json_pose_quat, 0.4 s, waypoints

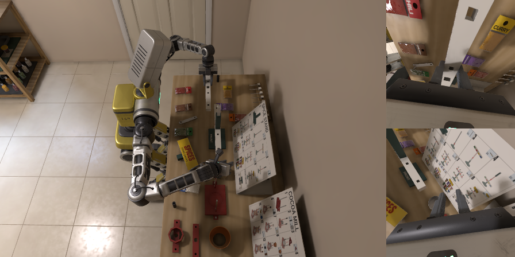R 445 -353 217, 55 52 -66, 83 -44 34, 26. L 380 225 142, -1 -33 -94, 100 -4 0, 29. Base. Camera 310 -916 1402, -2 54 -84, 100 -2 -4
{"right": {"position": [0.445, -0.353, 0.217], "rotation": [0.057, -0.744, -0.524, -0.410], "gripper": 0.026}, "left": {"position": [0.380, 0.225, 0.142], "rotation": [0.117, 0.710, 0.684, -0.121], "gripper": 0.029}, "base": [0.000, 0.000, 0.000]}

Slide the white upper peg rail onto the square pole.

{"left": {"position": [0.378, 0.098, 0.246], "rotation": [0.118, 0.710, 0.683, -0.124], "gripper": 0.000}}
